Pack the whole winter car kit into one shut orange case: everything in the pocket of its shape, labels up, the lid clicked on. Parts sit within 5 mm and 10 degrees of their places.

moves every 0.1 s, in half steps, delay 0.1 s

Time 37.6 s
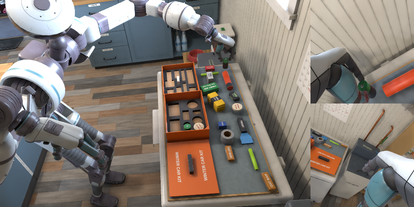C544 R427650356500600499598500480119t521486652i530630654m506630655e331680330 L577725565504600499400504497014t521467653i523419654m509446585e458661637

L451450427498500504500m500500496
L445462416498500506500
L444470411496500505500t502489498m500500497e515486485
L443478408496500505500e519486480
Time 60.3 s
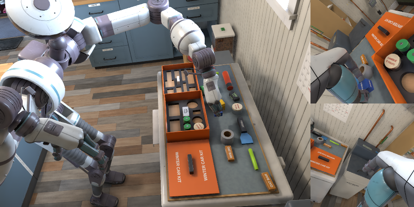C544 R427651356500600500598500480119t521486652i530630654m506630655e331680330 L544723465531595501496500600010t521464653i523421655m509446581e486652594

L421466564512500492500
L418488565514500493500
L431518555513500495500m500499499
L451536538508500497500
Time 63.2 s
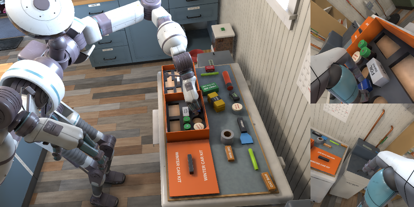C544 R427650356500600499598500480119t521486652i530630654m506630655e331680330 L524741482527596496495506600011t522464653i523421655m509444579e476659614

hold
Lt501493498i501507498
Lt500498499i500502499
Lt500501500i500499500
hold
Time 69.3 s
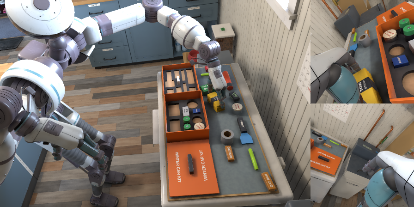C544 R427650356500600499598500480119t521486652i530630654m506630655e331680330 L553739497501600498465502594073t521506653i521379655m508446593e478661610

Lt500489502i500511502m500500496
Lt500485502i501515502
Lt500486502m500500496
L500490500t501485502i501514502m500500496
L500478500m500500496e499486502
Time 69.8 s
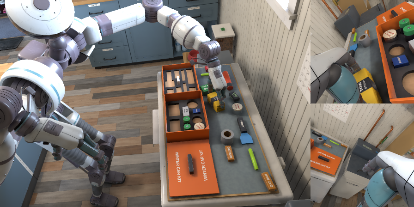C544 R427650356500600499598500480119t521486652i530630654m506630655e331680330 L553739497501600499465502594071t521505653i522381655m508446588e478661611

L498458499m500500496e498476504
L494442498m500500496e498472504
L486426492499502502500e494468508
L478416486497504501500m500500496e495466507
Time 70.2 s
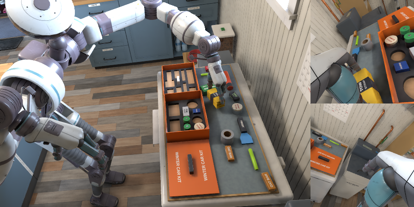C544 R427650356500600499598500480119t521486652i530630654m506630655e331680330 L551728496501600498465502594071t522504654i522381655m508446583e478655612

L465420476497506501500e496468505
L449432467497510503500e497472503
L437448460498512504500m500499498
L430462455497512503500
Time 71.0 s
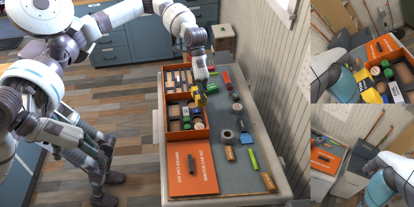C544 R427650356500600499598500480119t521486652i530630654m506630655e331679330 L524710478498600493481507598071t522504654i522381655m508445578e477647611

L414516446496516505500
L417518445496514505500e514506478
L422528449496514505500e516506472
L428536454496512505500
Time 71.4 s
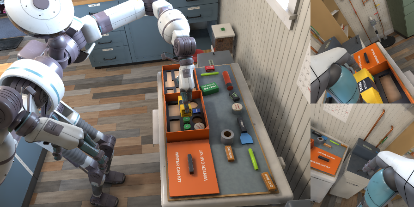C544 R427651356500600499598500480119t521486652i530630654m506630655e331680330 L506715467494599491492509599071t522504654i522381655m508445578e480649606

L443544465497510503500
L461550475497508501500
L477550488
L489542495
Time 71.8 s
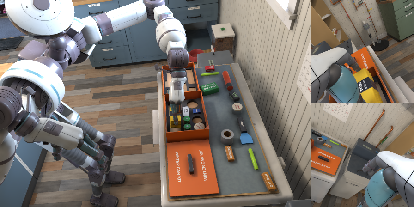C544 R427650356500600499598500480119t521486652i530630654m506630655e331680330 L497725461492599490497510599071t522504654i522381655m508445578e483655602

L498526499
L500512500e501502498
Le500496500
hold
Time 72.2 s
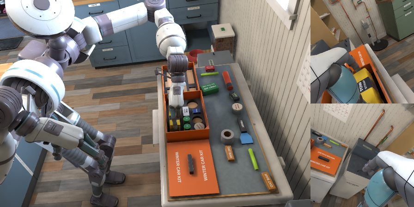C544 R427650356500600499598500480119t521486652i530630654m506630655e331679330 L496729461492599489497510599071t522504654i522381655m508445578e483657602

hold
L500506500
L501518498
L501520498
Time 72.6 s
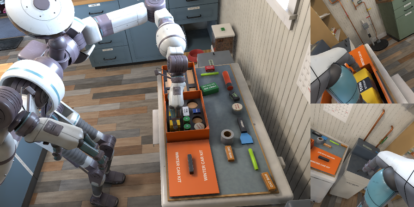C544 R427650356500600499598500480119t521486652i530630654m506630655e331680330 L496731460492599490497510599071t522504654i522381655m508445578e483658601

L501514498
L501506503
L504502506
L504502506499500497500
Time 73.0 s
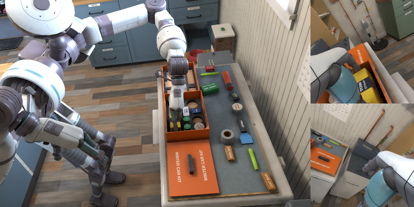C544 R427650356500600499598500480119t521486652i530630654m506630655e331680330 L497733461492599489497510599071t522504654i522381655m508445578e483659602

L498504504499500493500e499488502
L494508499500500489500e501486498
L491510496500498489500e501488498
L493510497501500492500
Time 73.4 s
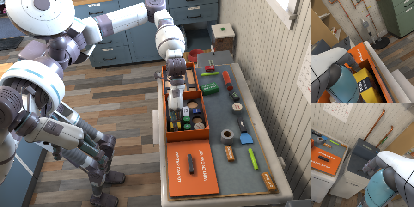C544 R427650356500600499598500480119t521486652i530630654m506630655e331679330 L496735461498599489497511599071t522504654i522381655m508445578e483657602

L496510500500500496500
hold
hold
L500498500
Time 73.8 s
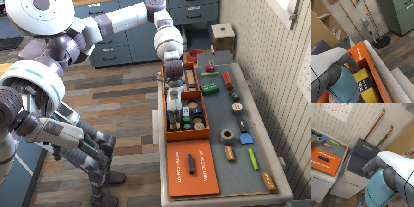C544 R427650356500600499598500480119t521486652i530630654m506630655e331680330 L496736461500599489498511599071t522504654i522381655m508445578e483657602

hold
Lt500487502i500513502
L500500500t500494501i500506501
Lt500501500i501500500
Li500499500
hold
Lt500501500i500499500
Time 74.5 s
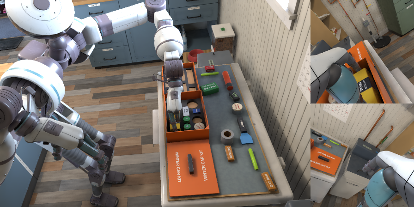C544 R427650356500600499598500480119t521486652i530630654m506630655e331680330 L496736461500599489498511599074t522506653i522379655m508445578e483657602

Li500499500m500500501
Lt500502500i500498500
Li500498500m500501504
Lt500501500m500500507
Lt500501500i500499500m500500507
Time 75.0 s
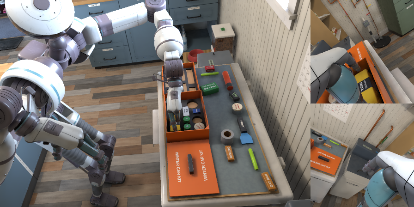C544 R427650356500600499598500480119t521486652i530630654m506630655e331680330 L496736461500599489498511599077t522508653i522376655m508445581e483657602

L500494500m500500508
L500482500m500500507
L500470500m500501505
L498462499m500500503
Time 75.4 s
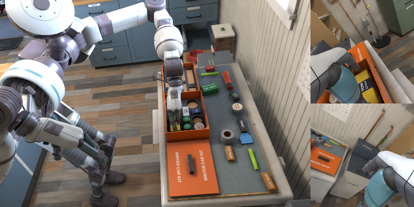C544 R427650356500600499598500480119t521486652i530630654m506630655e331680330 L496734461500599489498511599077t522509653i522377655m508445591e483656602

L498468499
hold
hold
hold
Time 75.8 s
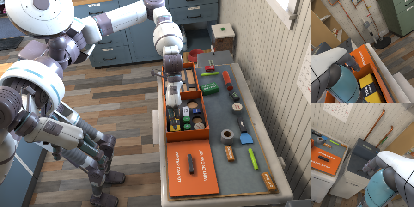C544 R427650356500600499598500480119t521486652i530630654m506630655e331680330 L496729461500599489498511599077t522509653i522377655m508445593e483654603

L502496501t500501500i500499500
L506474507t500497500i500503500e496482509
L514454517500498500500t500494500i500506500e490474518
L528452536500496500500t500491500i500509500e481480533
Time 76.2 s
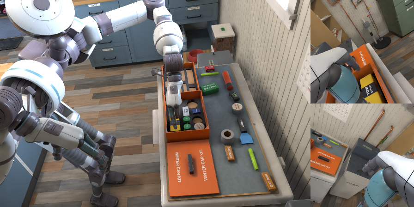C544 R427651356500600499598500480119t521486652i530630654m506630655e331680330 L497725462500599489497511599075t522507654i522379655m508445593e482652604

L542460555497494501500t500490500i500510500e472494551
L556480572497492501500t500490500i500510500e467506558
L567492583497490501500t500489500i500510500e463512560
L572504587497490501500t499500500i500499500e461516560
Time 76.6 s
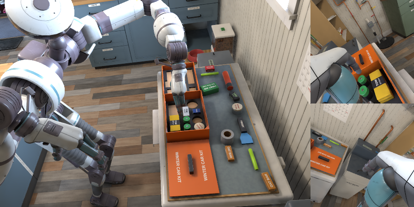C544 R427650356500600500598499480119t521486652i530630654m506630655e331680330 L507718474501599487492513599057t522495654i522392655m508445593e475652616

L570512586497490501500t500495500i500504500m500500498e464522554
L570514584496490498500t500500499i500501500m500500501e464520548
L569520584498490499500t500497499i500502499m500500501e467522542
L569518584498490499500t500497500i500501500e469518537
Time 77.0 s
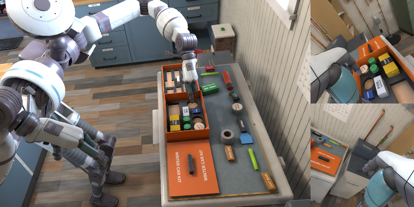C544 R427650356501600500598499480119t521486652i530630654m506630655e331679330 L521721492502599485485515598050t522491653i522395655m508445592e467656627

L568526586498490499500t500495501i500504500m500500499e474522530
L569522584496490498500t500498500i500501500m500501500e475520528
L568520581496490498500t500496500i500503500m500500499e476518525
L561518576498492499500t500501500i500499500m500500501e481516518
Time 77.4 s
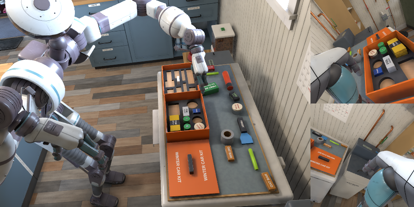C544 R427650356500600500598499480119t521486652i530630654m506630655e331680330 L536725510503598483478518596046t522487653i522397655m508446593e461661633

L554518567498492499500t500501500e489516511
L543516553e492510508
L533512540500496500500
L519502521501496498500
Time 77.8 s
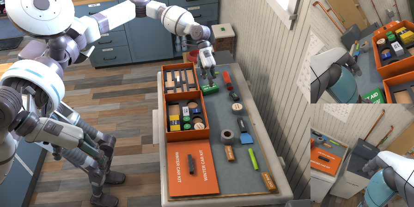C544 R427650356500600499598500480119t521486652i530630654m506630655e331680330 L547729524504598481474519595046t522488653i522397655m508446593e459664635

hold
hold
L498500499500500500500
hold
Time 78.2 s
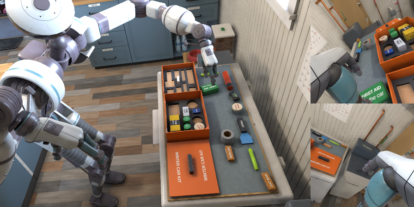C544 R427650356500600499598500480119t521486652i530630654m506630655e331680330 L548729525505598482472519594047t522488653i522397655m508446593e459663635

L500504500
L500522500
L500544500
L500558500
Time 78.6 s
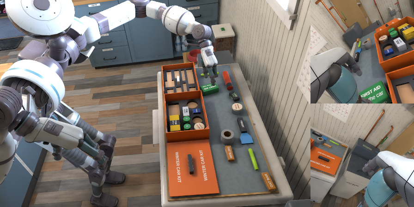C544 R427650356500600499598500480119t521486652i530630654m506630655e331680330 L548732526505598482472519594047t522488653i522397655m508446593e459666635

L500558500
L500548500e502514496
L500534500
L500516500
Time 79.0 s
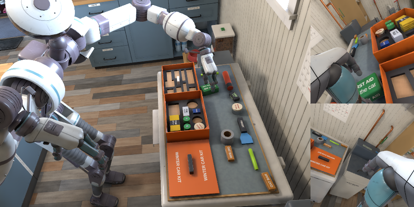C544 R427650356500600499598500480119t521486652i530630654m506630655e331680330 L548743526505598482472519594047t522488653i522397655m508446593e460669634

hold
hold
Lt500498500i500501500
Lt500495500i500504500
hold
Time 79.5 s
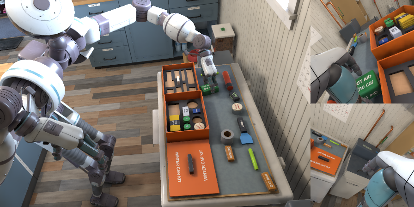C544 R427650356500600499598500480119t521486652i530630654m506630655e331680330 L548744526505598482472519594045t522487653i522398655m508446593e460670634

Lt500495500i500504500
Lt500496500i500505500
Lt500496500i500505500
Lt500496500i500505500
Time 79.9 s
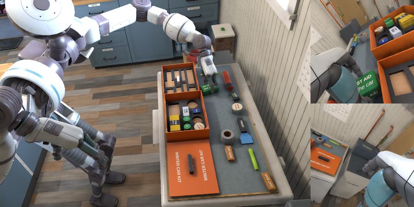C544 R427650356500600499598500480119t521486652i530630654m506630655e331680330 L548744526505598482472519594036t522481653i522404655m508446593e460670634

Lt500496500i500505500
Lt499500500i500502500
Lt500495499i500506499m500500498
Lt501490498i501511498m500501496
Lt501486498i501514498
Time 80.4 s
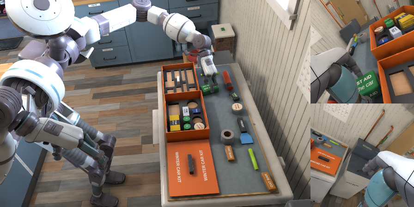C544 R427650356500600499598500480119t521486652i530630654m506630655e331680330 L548744525505598482472519594034t521480653i522406655m508446592e460670634

L500498500m500500496
L500486500t501485498i502514498m500500496
L500470500m500500496
L500448500m500500496
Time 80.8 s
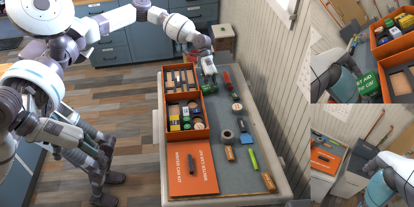C544 R427650356500600499598500480119t521486652i530630654m506630655e331680330 L548742525505598482473519594032t521479653i522408655m509446587e460669634

L500432500m500500496e498472506
L496420498500504500500e498466506
L492418494498508499500m500500496e498470504
L483434488498518499500
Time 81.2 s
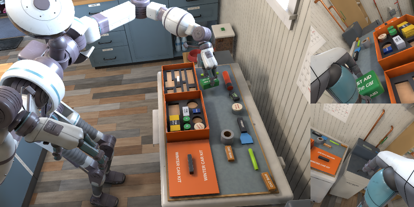C544 R427650356500600499598500480119t521486652i530630654m506630655e331679330 L548728525505598481474519595032t521479653i522408655m509446583e459663635

L475456483497528501500
L469476480496534500500m500499498
L468484478496536500500
L466490477496536500500
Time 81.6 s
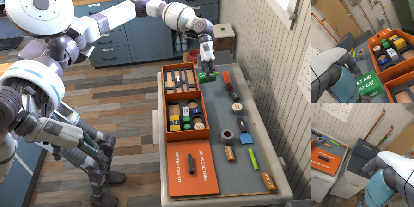C544 R427651356500600499598500480119t521486652i530630654m506630655e331680330 L542719521502598478494522597033t521479653i522408655m509445579e461664633

L466494477496536500500e520508478
L466498477496536500500e521506476
L468498478496536500500e522510475
L466498477497538501500e527510468
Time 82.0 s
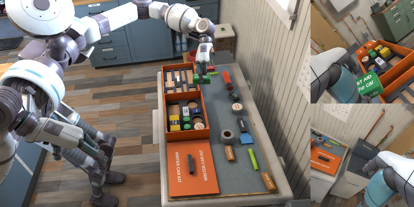C544 R427650356500600499598500480119t521486652i530630654m506630655e331679330 L534718516497597476520525595033t521479653i522408655m509445579e465666629

L466498477497538503500e528510466
L467498475497536503500e528506464
L467500475497536503500
L469498476497536503500
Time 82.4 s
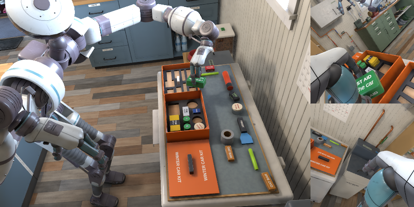C544 R427650356500600499598500480119t521486652i530630654m506630655e331679330 L527718511489596475544527585033t521479653i522408655m509445579e470667622

L468498478497536503500
L467498475497536503500
L467498475497536503500e526502459
L467498475497536503500e527500457
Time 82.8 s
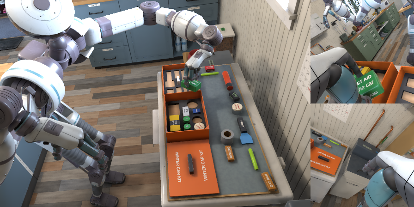C544 R427650356500600499598500480119t521486652i530630654m506630655e331679330 L520717506481595476565530570033t521479653i522408655m509445579e476670614

L467498475498536504500e526502455
L467500475498536504500e528506451
L469500476498536504500e526504450
L467502475498536504500e523508451
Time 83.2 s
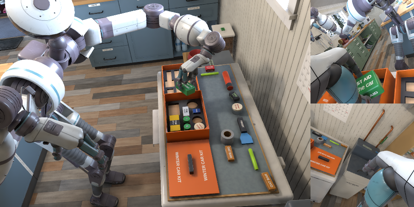C544 R427650356500600499598500480119t521486652i530630654m506630655e331680330 L512717501473594480580533550033t521479653i522408655m509445579e481670604

L468502473498536504500e525506447
L466510472498536504500e524508445
L468512473498536504500e521510446
L467518475498536504500e519512445
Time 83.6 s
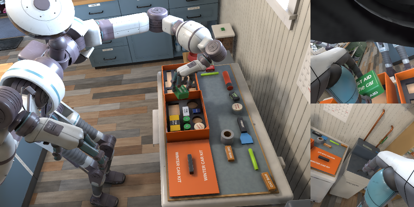C544 R427650356500600499598500480119t521486652i530630654m506630655e331679330 L505718496467593486590536526033t521479653i522408655m509445579e486672593

L469530476500534504500e516518446
L474538480500528504500e514520452
L480548485501522503500e508526462
L489546491499512502500e504522476
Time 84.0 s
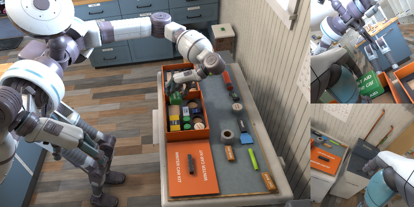C544 R427651356500600499598500480119t521486652i530630654m506630655e331680330 L499725491462592494592539505033t521479653i522408655m509445579e488677584

L495538496500506500500
L498524499
L500506500
hold
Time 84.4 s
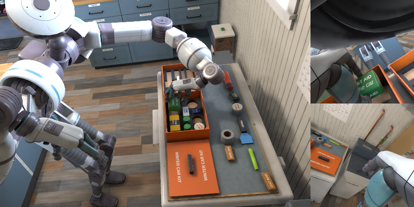C544 R427650356500600499598500480119t521486652i530630654m506630655e331680330 L498732491461592496592539501033t521479653i522408655m509445579e489679582

L500498500
L500502500
L498518499
L496534498498498499500
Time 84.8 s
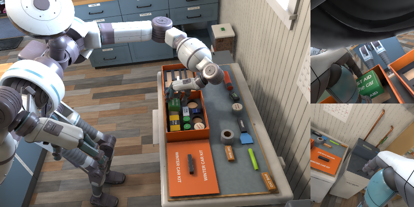C544 R427650356500600499598500480119t521486652i530630654m506630655e331680330 L498733491462592496592539501033t521479653i522408655m509445579e488680582

L496532498
L499516502
L503504503
L506500507
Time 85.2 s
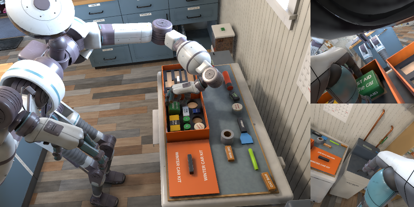C544 R427650356500600499598500480119t521486652i530630654m506630655e331680330 L497738491462592495592538502033t521479653i522408655m509445579e488683582

L505500504503500499500
L503500499506500501500e504490491
L498502495506502501500
L498502495507502499500t502485498m500499500
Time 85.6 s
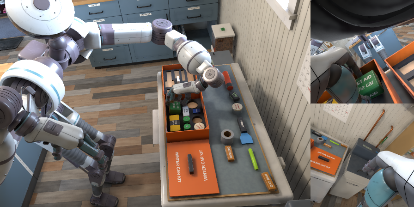C544 R427650356500600499598500480119t521486652i530630654m506630655e331679330 L498738491462592497592538503033t521479653i522408655m509445579e488681581

L497502497
hold
hold
Lt501488499i501510499
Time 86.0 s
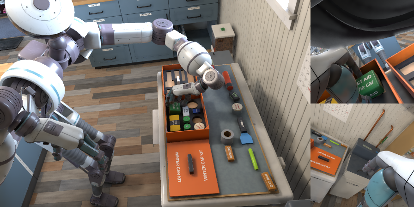C544 R427650356500600499598500480119t521486652i530630654m506630655e331680330 L498738491462593500593538503033t522479653i522408655m509444579e489681580

Lt500496500i500504500
Lt500501500i500499500
hold
L500500500t500501500i500499500
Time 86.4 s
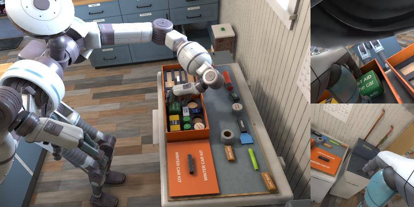C544 R427650356500600499598500480119t521486652i530630654m506630655e331680330 L498738491462593500593538503036t522481653i522406655m509444579e489681580

Lt500501500i500499500
Lt500503500i500497500
Lt500504500i500496500
Lt500503500m500500501
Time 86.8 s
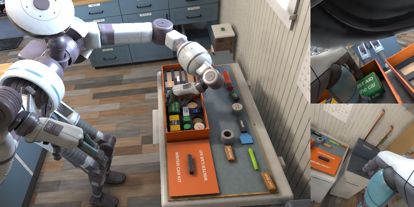C544 R427650356500600499598500480119t521486652i530630654m506630655e331680330 L498738491462593500593538503039t522483653i522403655m509444579e489681580

Lt500503500
L500498500t500503500
L500484500
L502466501499498502500i500498500
L503448497498494499500t500499500e502476512
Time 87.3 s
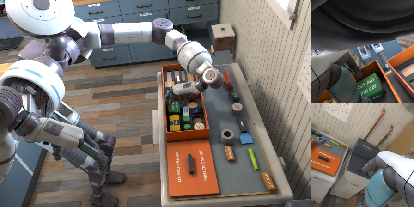C544 R427650356500600499598500480119t521486652i530630654m506630655e331680330 L498735491462593500592538503042t522486653i522402655m509444580e489680580

L508440492498488499500t500498500m500501504e503468514
L517446486499478497500m500502508
L521464481497470497500m500502509
L524478480496466494500m500500507
